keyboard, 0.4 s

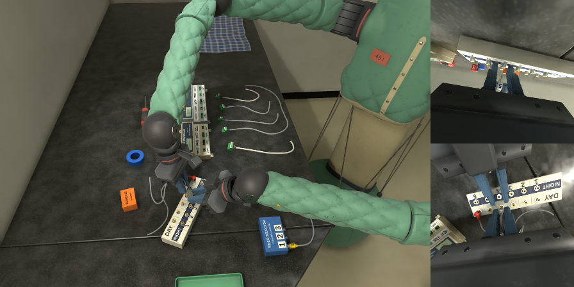R -84 688 500, 21 98 -8, -34 -1 -94, 11. L -54 722 493, -74 62 27, -34 0 -94, 19. Camera 765, 1 71 70, 100 -1 0

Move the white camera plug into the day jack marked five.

R> d9 f9 w25 x11 L> a1 w1
